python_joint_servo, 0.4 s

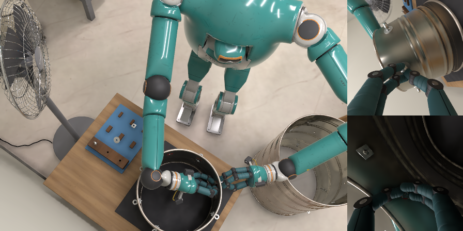R joints 86 8 -4 30 81 -88 129, 602 100 130, -22 89 -40, -50 -46 -74, 2, tips 0 -11 130, 12 0 127, -12 15 132. L joints 77 70 -89 94 55 37 -9, 583 123 137, 50 -87 -1, 41 24 -88, 0, tips 0 5 144, 12 -8 147, -12 2 143. Torso joints 421. Base. Camera 821 -29 1253, -35 -7 -93, -30 95 4
right.servo_j([1.497, 0.145, -0.064, 0.528, 1.419, -1.533, 2.245])
right.gripper.move(0.002)
right.move_thumb(0.000, -0.011, 0.130)
right.move_index(0.012, 0.000, 0.127)
right.move_middle(-0.012, 0.015, 0.132)
left.servo_j([1.353, 1.216, -1.546, 1.636, 0.960, 0.649, -0.162])
left.gripper.move(0.000)
left.move_thumb(0.000, 0.005, 0.144)
left.move_index(0.012, -0.008, 0.147)
left.move_middle(-0.012, 0.002, 0.143)
torso.move(0.421)
base.move(0.000, 0.000, 0.000)

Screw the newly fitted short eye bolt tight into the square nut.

right.servo_j([1.495, 0.144, -0.065, 0.538, 1.418, -1.533, 2.251])
right.gripper.move(0.000)
right.move_thumb(0.000, -0.002, 0.124)
right.move_index(0.012, -0.001, 0.126)
right.move_middle(-0.012, 0.003, 0.125)
left.servo_j([1.236, 1.222, -1.374, 1.667, 0.848, 0.563, -0.969])
left.gripper.move(0.001)
left.move_thumb(0.000, -0.016, 0.131)
left.move_index(0.012, 0.015, 0.135)
left.move_middle(-0.012, 0.013, 0.137)
